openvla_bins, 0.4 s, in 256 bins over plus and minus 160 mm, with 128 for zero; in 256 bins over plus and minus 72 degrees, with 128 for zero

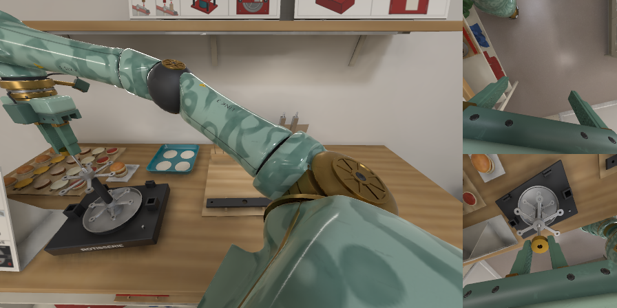R -395 -13 371, -3 86 51, 99 10 -12, 29. L -649 390 -201, 0 79 61, -50 53 -68, 110. Base. Head -59 38. Camera 1431, 0 -79 -61

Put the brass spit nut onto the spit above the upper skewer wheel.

128 155 149 128 128 128 0 128 128 128 128 128 128 255 128 128 128 128 128
